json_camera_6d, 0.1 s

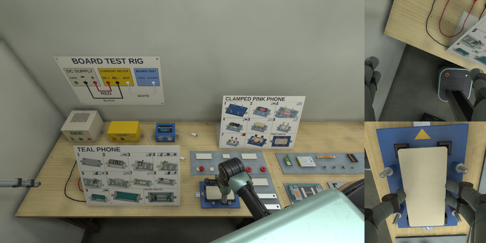R 172 322 779, 0 65 76, 0 -76 65, 54, tips 0 -36 145, 12 35 146, -12 35 146. L -524 212 509, -6 52 85, 94 -26 22, 126, tips 0 75 145, 12 -74 147, -12 -74 147. Base. Head -20 49. Camera 833, 0 -65 -76
{"right": {"position": [0.172, 0.322, 0.779], "rotation": [-1.000, 0.000, -0.003, -0.002, -0.757, 0.653], "gripper": 0.054, "thumb": [0.000, -0.036, 0.145], "index": [0.012, 0.035, 0.146], "middle": [-0.012, 0.035, 0.146]}, "left": {"position": [-0.524, 0.212, 0.509], "rotation": [-0.335, -0.815, 0.473, 0.940, -0.257, 0.222], "gripper": 0.126, "thumb": [0.000, 0.075, 0.145], "index": [0.012, -0.074, 0.147], "middle": [-0.012, -0.074, 0.147]}, "base": [0.000, 0.000, 0.000], "head": [-0.347, 0.856]}

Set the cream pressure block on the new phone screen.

{"right": {"position": [0.172, 0.323, 0.779], "rotation": [-1.000, 0.000, -0.003, -0.002, -0.757, 0.653], "gripper": 0.058, "thumb": [0.000, -0.039, 0.145], "index": [0.012, 0.037, 0.146], "middle": [-0.012, 0.038, 0.146]}, "left": {"position": [-0.525, 0.212, 0.509], "rotation": [-0.335, -0.814, 0.474, 0.940, -0.258, 0.221], "gripper": 0.126, "thumb": [0.000, 0.075, 0.145], "index": [0.012, -0.074, 0.147], "middle": [-0.012, -0.074, 0.147]}, "base": [0.000, 0.000, 0.000], "head": [-0.345, 0.857]}
